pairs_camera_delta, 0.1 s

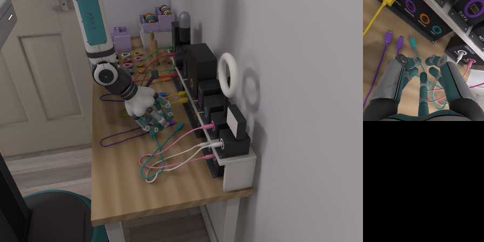R -61 1 1002, 59 56 58, -2 73 -68, 26, tips 0 -21 146, 19 -6 147, 13 17 147, -12 17 147, -20 -6 146. Base. Camera 682, -2 -80 -60

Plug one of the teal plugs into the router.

position x=+3 y=+0 z=+1 rotation rx=+0.2 ry=-3.4 rz=-3.0 grip=-1 thumb thumb_x=+0 thumb_y=+0 thumb_z=+1 index index_x=+0 index_y=+0 index_z=+0 middle middle_x=+0 middle_y=+0 middle_z=+0 ring ring_x=+0 ring_y=+0 ring_z=+0 little little_x=+0 little_y=+0 little_z=+1 | base forward=+0 left=+0 turn_left=+0.0
